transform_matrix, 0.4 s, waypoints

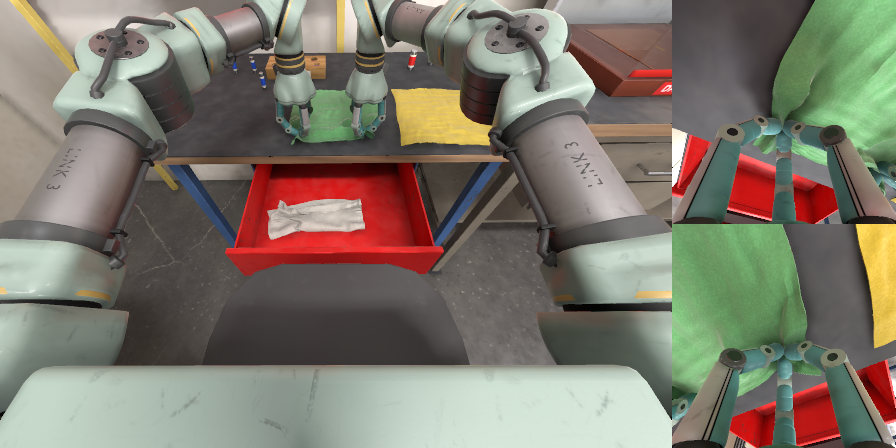R 658 -77 814, 0 0 -100, -87 -50 0, 3, tips 0 -9 144, 7 5 143, -8 6 143. L 652 86 815, 0 0 -100, 87 -50 0, 0, tips 0 7 144, 10 -6 144, -5 -3 143. Base. Head 0 55. Camera 108 -8 1185, 56 0 -83, 0 -100 -1
right matrix: 0.499 -0.867 0.002 0.658 -0.867 -0.499 0.001 -0.077 0.000 -0.003 -1.000 0.814; gripper: 0.003; thumb: 0.000 -0.009 0.144; index: 0.007 0.005 0.143; middle: -0.008 0.006 0.143
left matrix: 0.499 0.866 -0.002 0.652 0.866 -0.499 0.000 0.086 -0.001 -0.001 -1.000 0.815; gripper: 0.000; thumb: 0.000 0.007 0.144; index: 0.010 -0.006 0.144; middle: -0.005 -0.003 0.143
base: 0.000 0.000 0.000
head: -0.002 0.961

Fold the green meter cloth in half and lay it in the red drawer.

right matrix: 0.499 -0.866 -0.008 0.645 -0.866 -0.499 0.002 -0.078 -0.006 0.006 -1.000 0.858; gripper: 0.000; thumb: 0.000 0.002 0.139; index: -0.004 -0.002 0.135; middle: 0.002 -0.001 0.136
left matrix: 0.499 0.866 0.000 0.647 0.866 -0.499 0.000 0.087 0.000 0.000 -1.000 0.859; thumb: 0.000 -0.004 0.138; index: -0.003 0.001 0.136; middle: 0.007 0.004 0.135
